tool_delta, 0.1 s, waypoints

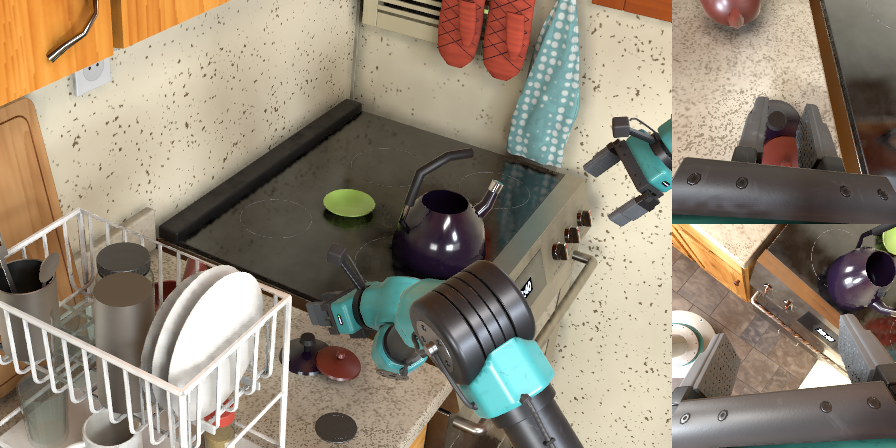R 486 770 1340, -64 76 10, -24 -32 92, 94. L 41 986 1278, -65 51 56, 66 3 75, 29. Camera 1092, 3 54 84, 100 -6 0

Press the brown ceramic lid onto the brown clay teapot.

R500500500 L468512481502506503534
